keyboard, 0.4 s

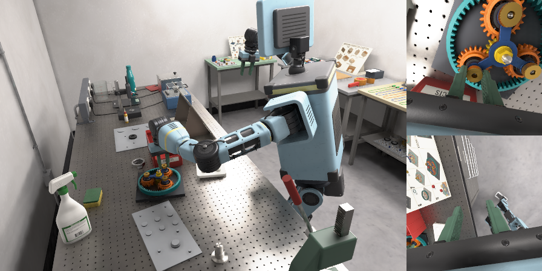R 218 468 1652, -16 98 10, 94 12 32, 41. L -225 754 1174, -1 100 1, -92 0 -39, 26. Base. Camera 833, -2 46 89, 100 5 0

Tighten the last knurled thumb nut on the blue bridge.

L> e47 x11
